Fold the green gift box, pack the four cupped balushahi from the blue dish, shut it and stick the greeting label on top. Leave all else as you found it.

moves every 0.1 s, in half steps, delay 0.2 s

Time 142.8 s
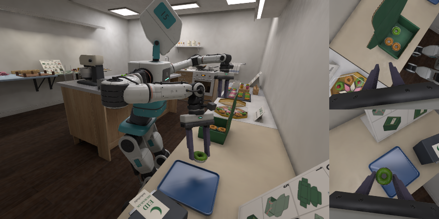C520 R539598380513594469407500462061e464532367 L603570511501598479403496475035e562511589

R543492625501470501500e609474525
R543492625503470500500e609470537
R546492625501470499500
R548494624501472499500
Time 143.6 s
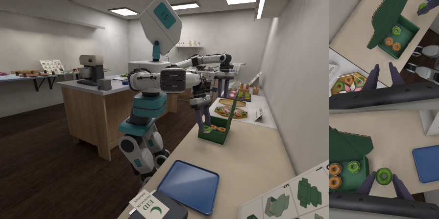C520 R558594435524594477432499426061e510522383 L603570511501598479403496475035e562512589

R553520595501478499500e561508574
R539536570501484499500
R521528535
R508508509
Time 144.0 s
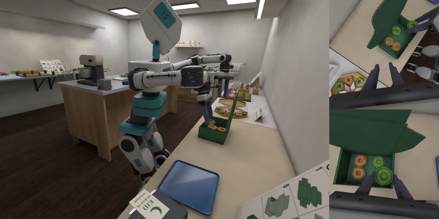C520 R571596459527595482447499415061e528522401 L603570512501598479403496475035e562511589

hold
hold
R501500499
hold
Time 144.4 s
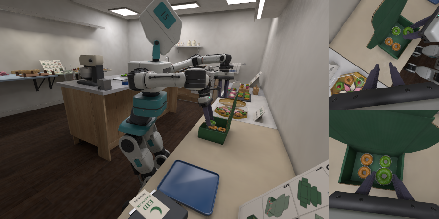C520 R573600464528595483450500413061e530524405 L603570511501598479403496475035e562511589

hold
R501500499
hold
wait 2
R499530499
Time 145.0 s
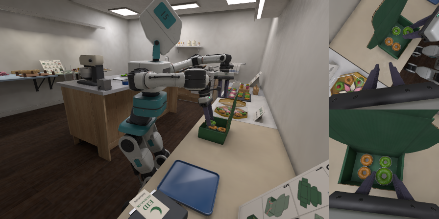C520 R574600464528595484450500413061e530524404 L603570511501598479403496475035e562511589

R500560500
R500570500
R500562500
R500548500e504522504
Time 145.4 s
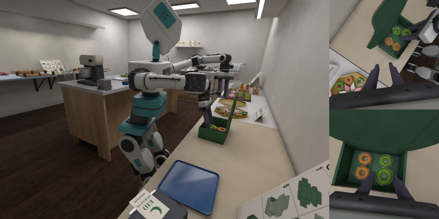C520 R574608464528595484450500413061e531528405 L603570511501598479403496475035e562511589

R500534500500500500512e501514501
R499518501e501506501
R499506501
hold
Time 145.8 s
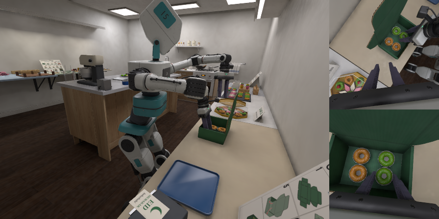C520 R574618463528595483450500413063e532534406 L603570512501598479403496475035e562511589

hold
hold
R500446500500498500497 L520500490494522500500
R499394499 L541498479489542499500
R496374490501492501500e477434475 L546498477489550499500
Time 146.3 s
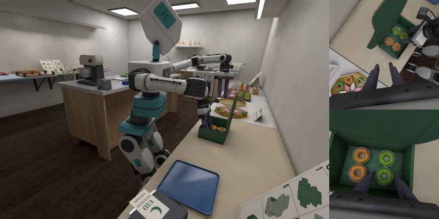C520 R573618464528595483450500413073e532534406 L603570511501598479403496475035e562511589

R490384477501484504500e466434466 L548498475487550498500
R478404455503466506500 L548498475487550498500
R471428438502454509480 L545500478489548497500
R472452439501456507500 L536500481492540497500
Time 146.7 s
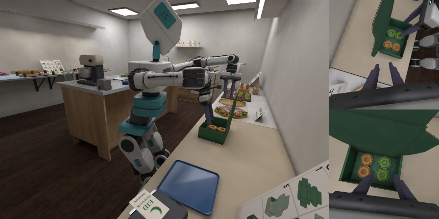C520 R572594461529595486456500410070e527521400 L612569507493596471401495510035e566516580

R477468454503466506500 L530498486493530498500
R481474464503472506500 L526498490493524498500
R482472462500470506491 L523500490494522497500
R477462448500460506500 L513500494497514497500
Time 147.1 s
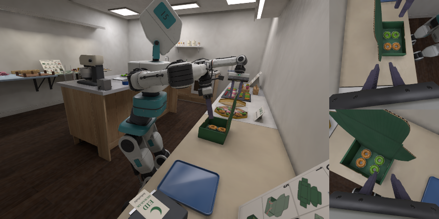C520 R567582449527596497486501401050e513519385 L620569503484593468408498540035e569519564

R476454435503450506494 L506500497
R486458437503444503500
R504466445504442499500 L501500501
R522476453503444494500
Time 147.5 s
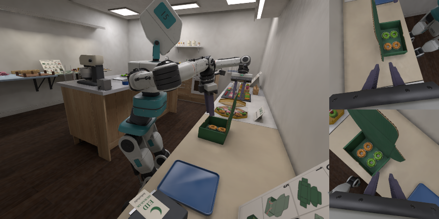C520 R562574438523597506516502401035e500520377 L623569501481593467413500550035e569520554

R535480458503444492500e485508492
R542482462503444489500e494504497
R543484464505444487500
R543486464505444487500
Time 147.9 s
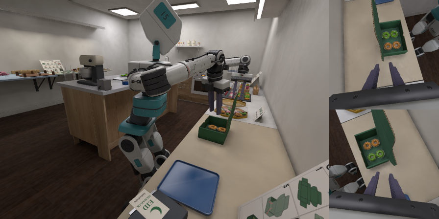C520 R566568428521596519555504417035e493523373 L623569502481593468413500550035e569520554

R540486467505448487500
R525492480503468492500
R509498495499488496500
hold
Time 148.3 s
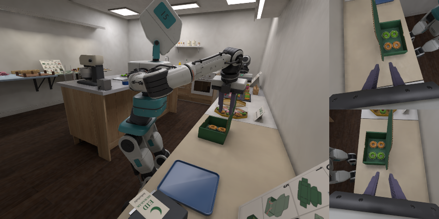C520 R575564420519593532584501446035e496524374 L624569502482593468413500550035e569520554

hold
hold
hold
R509542513 L493530490
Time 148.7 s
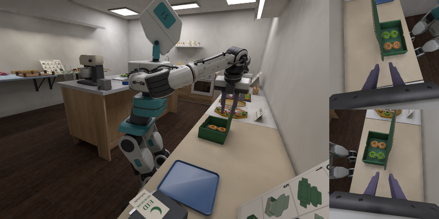C520 R576564419519593532587500451035e496525374 L624569502482593467413500549035e569520554

R516580526 L487558480
R517584528e510524502 L488562478
R513566523e507518502 L490552482
R510556520e513516505 L488546484
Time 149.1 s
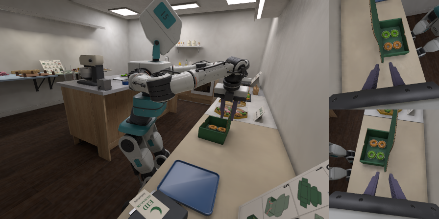C520 R579575423518593532587500451035e497528374 L622577499481593468413500550035e569523557

R512552519500500500465 L492544485500500500465e500516506
R508532512 L496528490
R501510504 L499508496
hold
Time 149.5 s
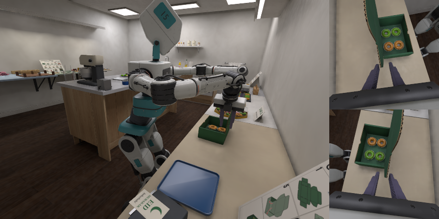C520 R581587427518593532587500451035e500531375 L620587496481593468413500550035e570528559

hold
hold
R500500500500504500500 L499500501500496500500
R494502505500522500500 L493500504500478500500
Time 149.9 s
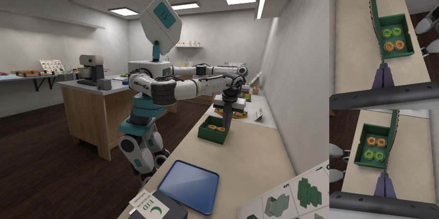C520 R581587427518593532587500451003e500532375 L620587495481593468413500550002e570528559

R485502511500540500500 L485502508500460500500
R482502516501550499500 L478502509500452500500
R484504518501552499500 L476502506500450500500e488484573
R485504519501550499500 L474502504499448501500e484480566
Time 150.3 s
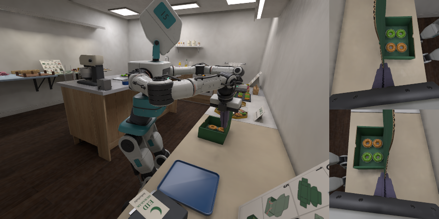C520 R579587429525593528575499434002e497532374 L618587496489593464405501531002e570528569

R486504521500550497500 L473502503497448500500e483482559
R488504522500550497500 L473502500497450500500e484484547
R489506524500550497500 L473504497496450498500e486480535
R492506524500550494500 L473504494496450498500
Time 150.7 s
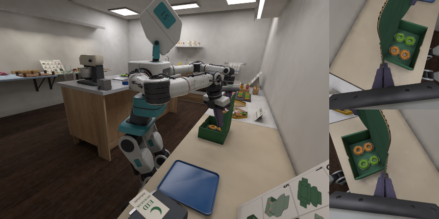C520 R576587433537592515544497410003e495530373 L612587497506592461400503492002e566524584

R493508525500550494500 L475504493493452498500
R494508527500550492500 L475506493493452498500
R496508525500548492500 L475506490492452497500
R497510527502548490500e558494537 L476506489489450497500
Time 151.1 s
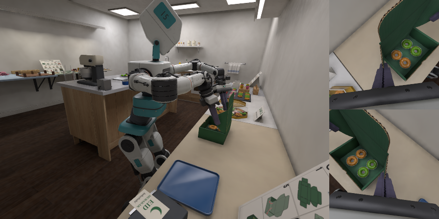C520 R574588438545589499507495400002e500529376 L607588496524590462410505456002e563520591

R499510525501548489500 L478508488489452497500
R502512526501548486500 L478510488487452495500e507492475
R500514524501546483500 L479512489485454492500e508496474
R498518521498538477500 L482516492481462488500e510512478
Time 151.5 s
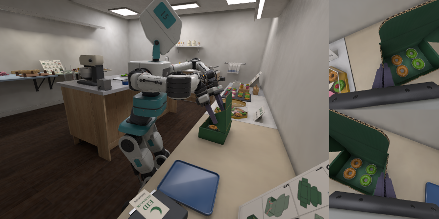C520 R573589443549585481470496405002e513528384 L602590494541585467433504426002e563517590

R495522518493528471500 L483520496480472481500e512534489
R491530514485514465500e547508558 L486526502479486471500e510554505
R487532509479502465500e545496565 L488528508478496466500e504562510
R490522504486498478500e529494544 L491518505487500480500
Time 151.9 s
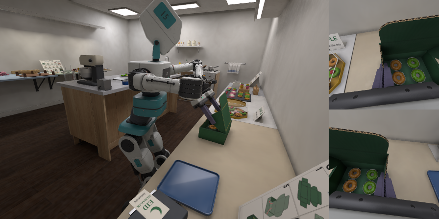C520 R573593448559572464447502415002e525532396 L598593492561572467454499411002e565521586

Re509498516 L497506500497502494500
R499504499500500503500
hold
hold
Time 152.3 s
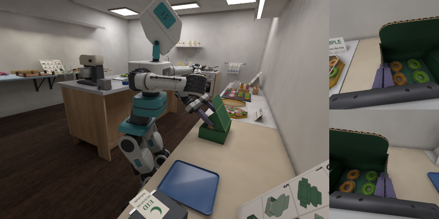C520 R571596448569559459448502415002e532531405 L597596493570560461453498412002e566529588

L500500500500500500510
hold
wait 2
L496500501503500503500
L476502519512500519500
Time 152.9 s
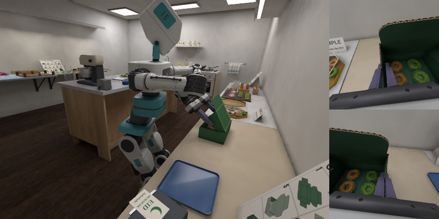C520 R571596448569559459448502415002e532531406 L597596493570560461453498412012e566530588

L460502539520500534500
L483494559522502536500
L518484567523506531507
L528462558526520523500
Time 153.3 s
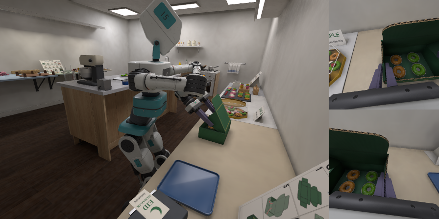C520 R571596449570559459448502414002e532531405 L591596499559574468453499412012e564524590

L519444542532538514514
L509434527533548510500
L505434520533552510520
L502434511532552509500e495460483
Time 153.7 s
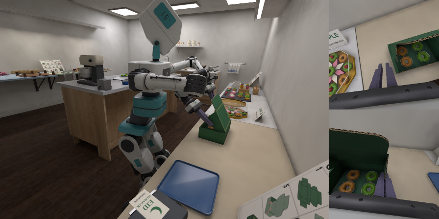C520 R571596449569559459448502415002e532531405 L596587510542587475436509423017e557514600

L500434500529554509505e501462472
L500434492526556511500e506468462
L501432486525556513509
L501432483525556513500
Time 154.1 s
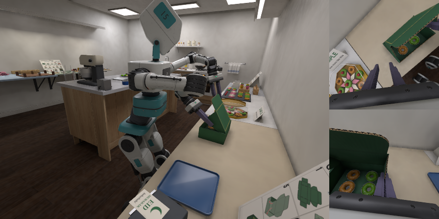C520 R571596449569559459448502415002e532531405 L596572512526595482411517457037e556506597

L501434477522556512500
L502442460522556512500
L503452441521554511500
L503474408515550508500e511490372
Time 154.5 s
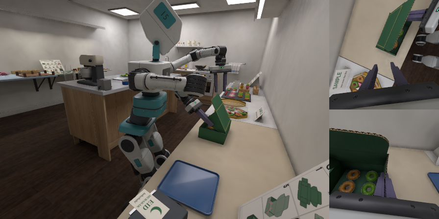C520 R571596449569559459448502415002e532531405 L596557507511599491401511500046e559500584

L503494387508542506500e504502364
L501508397504530504500e497512384
L501510421501522501500
L500510435501518499500
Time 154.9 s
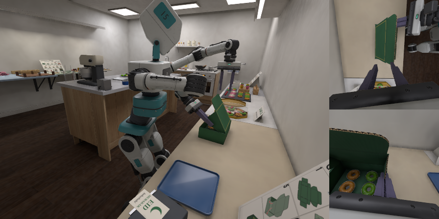C520 R571596449569559459448502415002e532531406 L596552487501600499407501536046e562499557

L496514433501516499500
L474532418500512500500
L456546413500506500500
L467534443
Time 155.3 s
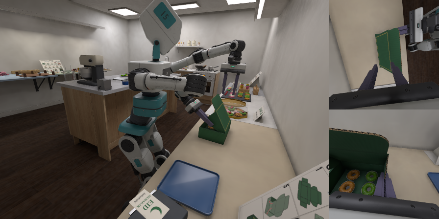C520 R571596449569559459448502415002e532531406 L595555472500600500412500548046e559503538

L490512480e492498488
hold
hold
L484512512
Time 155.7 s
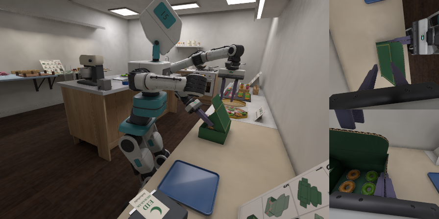C520 R571596449569559459448502415002e532531405 L590561462500600500413500549046e557506528

L466526522500502500500
L463536525
L468542521500500503500
L474550516505500509500
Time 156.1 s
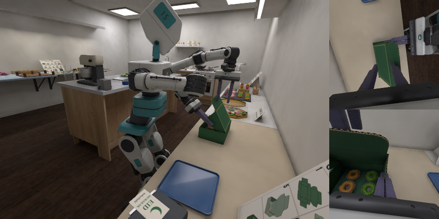C520 R571596449569559459448502415002e532531405 L585565465500600500413500550046e559505533

L482556510509500516500
L503554500510500518500
L515546492509500513500
L506526497
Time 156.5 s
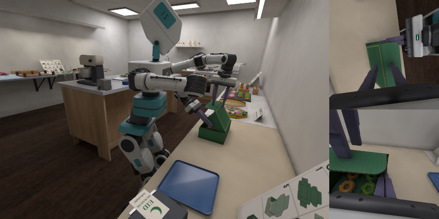C520 R571596449570559459448502414003e532531406 L581573467493600503413492549046e562509537

L493502507499500499500e502486517
L485488511496500493500e504472537
L484484512495500491500
L490490507
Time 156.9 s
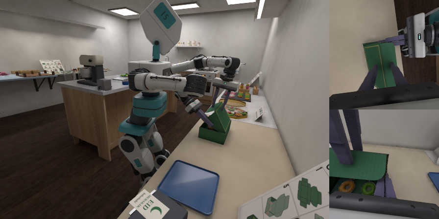C520 R571596449569560460448502414002e532531405 L580575467489599506414488549046e561512533

hold
L499500499
hold
hold
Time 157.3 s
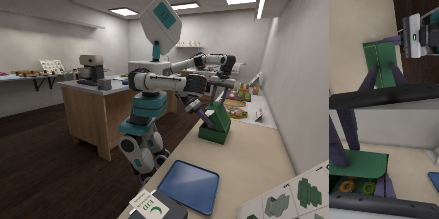C520 R571596449569560460448502414002e531531405 L579573469492600504413491549046e562508538

hold
R501500499500500500510
hold
hold
